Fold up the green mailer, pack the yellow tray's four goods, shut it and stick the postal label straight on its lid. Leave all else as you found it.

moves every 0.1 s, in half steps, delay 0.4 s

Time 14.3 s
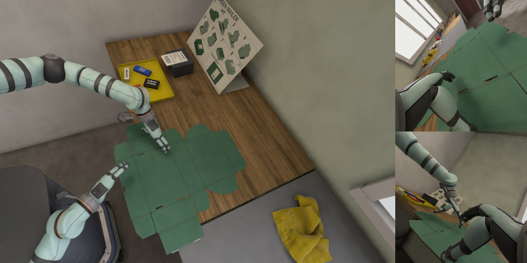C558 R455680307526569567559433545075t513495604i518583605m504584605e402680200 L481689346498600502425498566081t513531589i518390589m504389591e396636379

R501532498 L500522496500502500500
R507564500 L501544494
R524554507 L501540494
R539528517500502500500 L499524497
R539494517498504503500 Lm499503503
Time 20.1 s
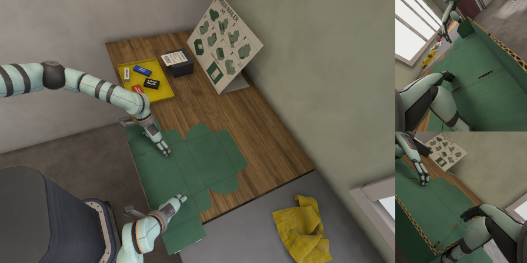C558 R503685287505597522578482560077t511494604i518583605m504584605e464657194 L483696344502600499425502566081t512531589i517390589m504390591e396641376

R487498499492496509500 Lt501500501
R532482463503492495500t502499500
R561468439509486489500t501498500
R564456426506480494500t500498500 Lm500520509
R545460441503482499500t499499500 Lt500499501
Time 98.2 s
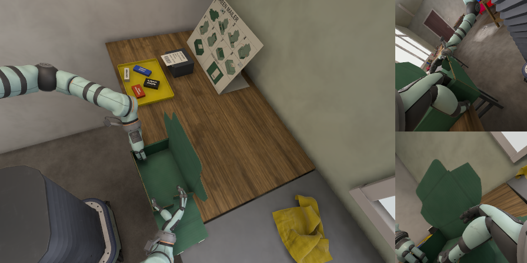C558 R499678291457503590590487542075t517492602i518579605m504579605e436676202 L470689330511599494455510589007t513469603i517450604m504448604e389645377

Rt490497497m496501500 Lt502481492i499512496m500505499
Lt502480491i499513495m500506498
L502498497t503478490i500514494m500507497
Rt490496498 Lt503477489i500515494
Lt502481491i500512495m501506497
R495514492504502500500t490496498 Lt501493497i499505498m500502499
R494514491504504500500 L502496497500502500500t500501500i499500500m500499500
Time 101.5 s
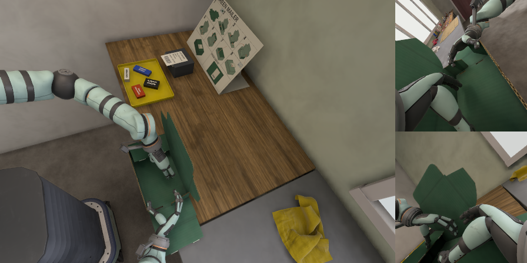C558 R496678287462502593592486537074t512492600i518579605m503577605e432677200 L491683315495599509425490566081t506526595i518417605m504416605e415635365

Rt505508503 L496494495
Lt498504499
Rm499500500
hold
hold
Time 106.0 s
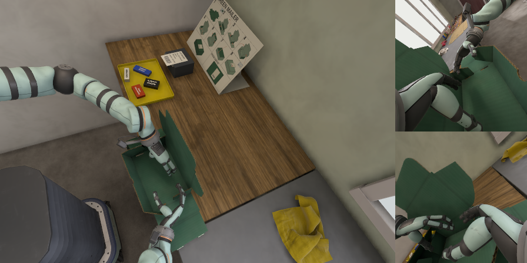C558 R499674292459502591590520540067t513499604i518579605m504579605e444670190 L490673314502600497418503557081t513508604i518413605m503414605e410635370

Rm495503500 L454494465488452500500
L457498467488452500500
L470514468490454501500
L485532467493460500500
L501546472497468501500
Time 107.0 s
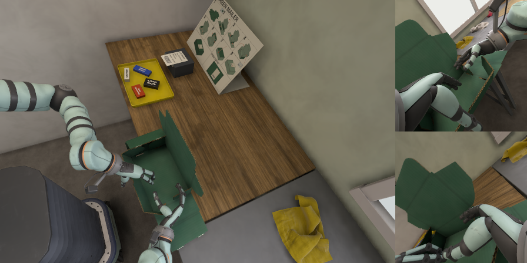C558 R499674292459502591590520540068t513499604i518579605m504580605e444670191 L474680297510599486402507481081t513508604i518413605m503413605e405653359

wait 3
L497496501
hold
L499498502
Rm495503500
hold
L511496505500496500500
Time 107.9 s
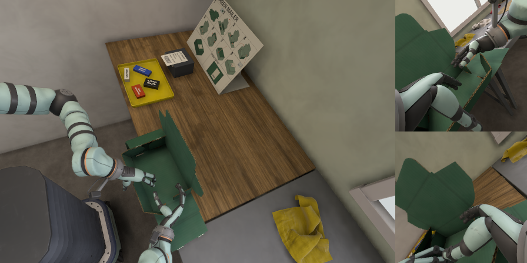C558 R499674292459502591590520540067t513499604i518579605m504579605e444670191 L475681297510599487402507480081t513508604i518413605m503413605e404654358

L530494512500492500500
L537492516500492500500
L533490515
R502508501502498497500 L527490514
R505512503508492486500 L524492515
R503514502512492479500m495502499 L517494510
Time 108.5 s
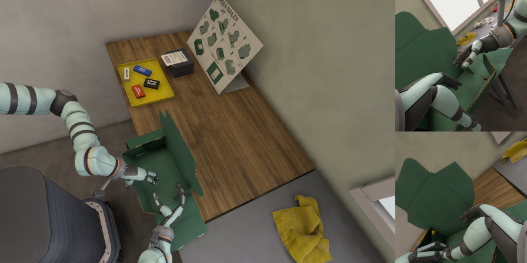C558 R499674292459502591590520540068t513499604i518579605m504580606e444670191 L479680299511599487403507477081t513508604i518413605m503413605e407653357

R499512502512496477500 L506496506t500498500
R496512500511498478500m495500499 Lt500498501
R497510498510500483500m496500500
R498508499507500488500m497499500
R498506499503500495500
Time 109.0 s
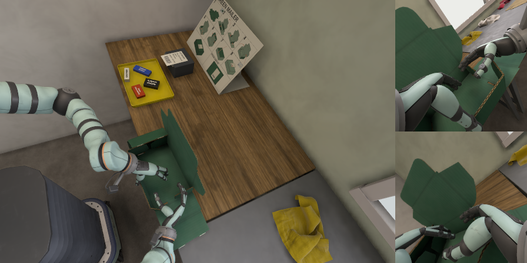C558 R500675293456502590590505544068t513499604i518579605m503581605e441674198 L485679302511599487403507476081t513509604i518413605m503413605e409651357

Rm498498500 L492498498
Rt497500500 L476498493t500501500
Rt496500500m499498500 L465486495
L462462505
Rt495500500m500499500 L464444513e493484524
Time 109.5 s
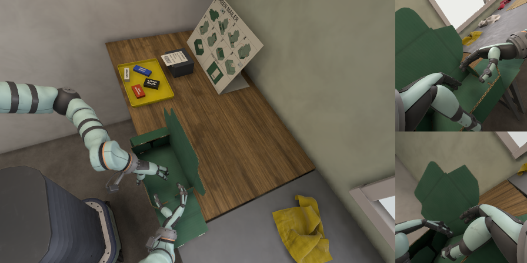C558 R499677292456503590589490544068t515499604i518579605m501581605e438675202 L485679302511599487403507476081t513507604i518413605m503413605e409651357

Rm500499501 L465438519
Rt495500500 L473450514
Rm500498501 L487476506
Rm500498500 L497492501
Rm500498500
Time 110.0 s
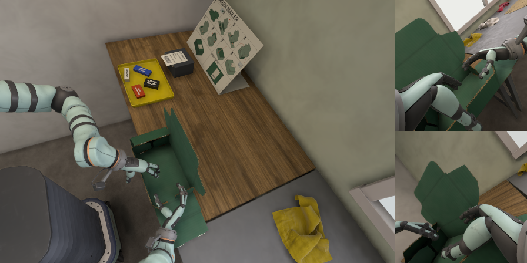C558 R499677292456503590589490544068t514499605i518579605m502580605e438675202 L476670303511599487403508476081t513508604i518413605m503413605e406649362

Rm500499500
R497502501
Rt496500499 L490498508491510499500t500495500i500506500m500507500
L474500524479526496500t500489500i500512500m500512500
L463502534469536493500i500512500m500513500
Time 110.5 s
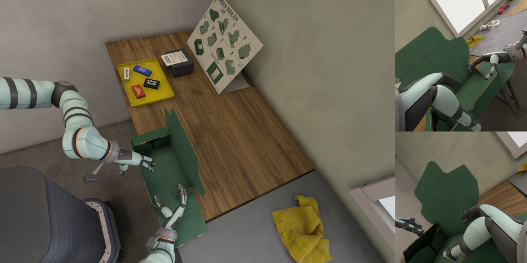C558 R500677292456503590589491544067t513500605i518579605m503579606e438675202 L474666304511599487403507476081t513508604i518413605m503413605e406649363

L459500536466540494500t500491500i500505500m500506501
Rt497499499m499500499 L459500536466542494500t500494499i500505500m500505500
L462502535465542493500t500495500i500508500m500504500
Rt497498500 L464502536468540487500t500500499i500502500m500502500
L463504541475538480500t500497500i500502500m500501500
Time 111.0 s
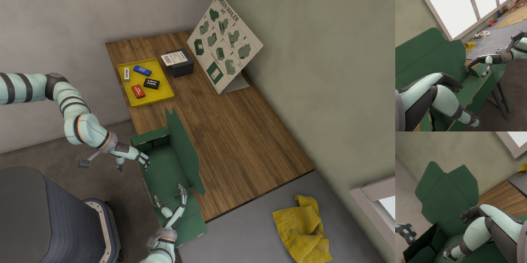C558 R499677293456503590589491544066t512500604i518579605m504579606e438675202 L468666309509595469400508495060t513498605i518425605m503426605e389647375

L467506546484532469500t500499500i500498500e431506505
Rt498500500m499499501 L476508547495522457500i500499500
L482512541504514451500
L485512536510506450500
L487514537514502450500
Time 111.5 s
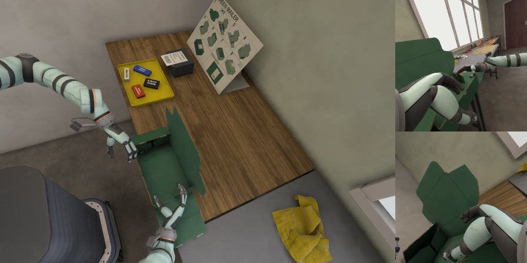C558 R499677293456503590589490544068t512498604i518579605m504579605e438675202 L457667319504582443407524528051t513493604i518430605m503429605e367643384

L489514538515502448500
Rt498500499 L489514538515502448500
L487516537514502450500
R500502500503500499500t499500499m498499500 L490516536512502449500
R500504500 L492516537513502447500
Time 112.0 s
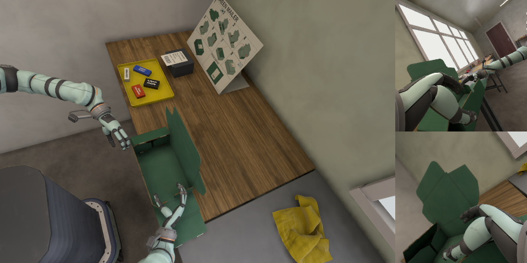C558 R499677293456503590589490544068t512499605i518579605m504580605e438675202 L454670330532577445427557538051t513492605i518429605m503429605e353653376

R500504500504500498500 L510518537513502456500
R502504501504500498500t498499500 L544518539509500470500
R502506501504500498500t497499500 L567516536505500484500
R502506501504500498500 L572512528503500495500
R500506500504500498500 L556508515
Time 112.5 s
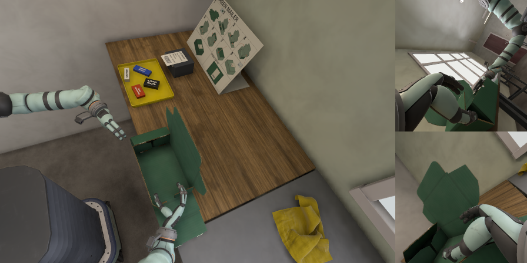C558 R499677293456503590589489544067t513500604i518579605m504579605e438675203 L452675342568557453466581549051t513492605i518429605m503429605e349670356

Rt496500500 L527500505
hold
Rt495499500 L498496499
L498498499
L505498489502502501500
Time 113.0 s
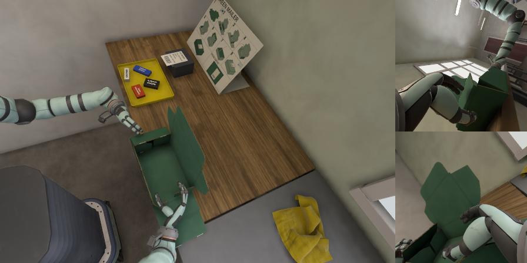C558 R500677293455503589588486545067t514499604i518579605m504579605e438675204 L468678350574550454476582551051t513492605i518429605m503429605e366670357

R497504498502500504500t495500499m498500499 L514498469502504504500
L520496456509504508500
R496506495502502504500 L520494456519504511500
R495506497501502503500m498500500 L518492459526504516500
R497506498501500503500 L516490465532504520500
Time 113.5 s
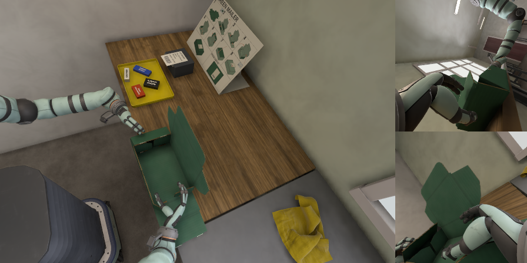C558 R500677293455503589588486545067t513499605i518579605m504579605e438675204 L469678348573551454475582552051t513492605i518429605m503429605e367670356

Rt496498500 L513492471535502519500
L511494474534502518500
R498504499m498499501 L511496478530504520500
Rt496499499 L511500486529506525500
Rm497499501 L510502492529508529500
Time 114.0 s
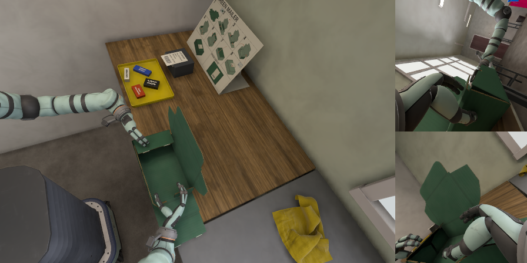C558 R499677293455503589589488545067t512500604i518579605m504580605e438675203 L474678337563570466467564570051t513493605i518429605m503429605e370665363

L509504494527506533500t499499500
Rt497500499 L509508494527504533500
L508512495526504534500t500499500
L508514495526504534500
L508518495526502534500
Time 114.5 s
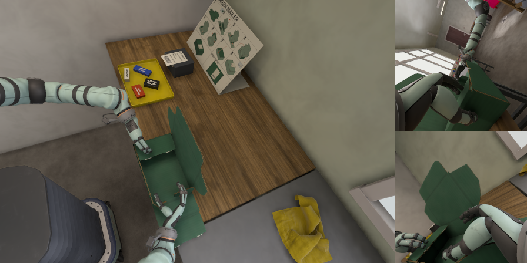C558 R499677293455503589589488545068t512499605i518579605m504580606e438675203 L476679334546588485460535585051t513493605i518429605m503429605e378656372

Rt498499500 L507516497521500527500i500501500
Rm498500499 L504506498
hold
hold
hold
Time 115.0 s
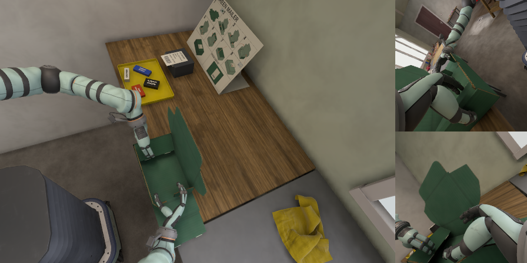C558 R499677293455503589589488545067t512500604i518579605m503579606e438675203 L477683334514599507457499590050t513492605i518429605m503429605e395644375

L498508503496502507500t500497500m500503500
L499518506491504511500t500495500m500505500
L499520506493502508500m500505500
L496518507t500496500m500499500
L496514507t500496500
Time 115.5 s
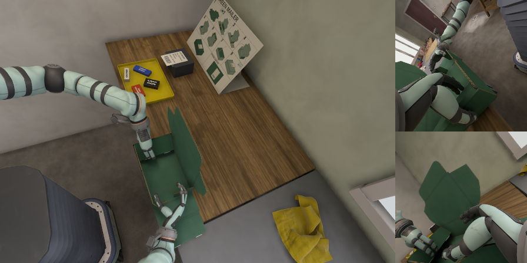C558 R499677293455503589589488545067t513499604i518579605m503579605e438675203 L478685334509599511458494590050t513492605i518429605m503429605e398643374

L497510505t500496500
L497506505t500496500
Rt497500500m498501501 L496500507t500496499i500504500m500502500
L496498507495500497500t501485497i500513499m500506499
L496496507490500497500t502473491i500521497m500510498
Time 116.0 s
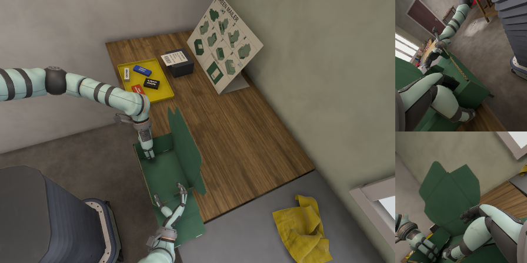C558 R499677293455503589589488545067t513499604i518579605m503579605e438675203 L477690336504600507459495591043t513486605i518429605m503431605e398644373

Rm498500500 L496494507489500495500t503473490i500521496m500510498
Rm498499500 L497492505487500494500t503475490i499521495m501511498
L499492502487500494500t502479491i499514495m501510498
L499492502488500493500i500512496m500509498
Rt500500499m498499499 L496496502t501482492i500513496
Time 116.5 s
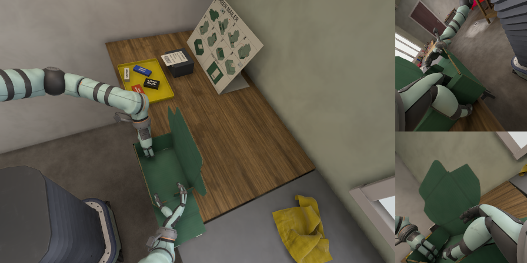C558 R499677293455503589589488545068t512499605i518579605m503580606e438675203 L476690338506600503459500591020t513472602i518440605m503438604e395645374

Rt502500500 Lt502481491i500514495m500507499
Rm497499499 Lt502480490i499516494m500508498
Rt502500500
Lt502479489i499517493m500510496
Rt501500500
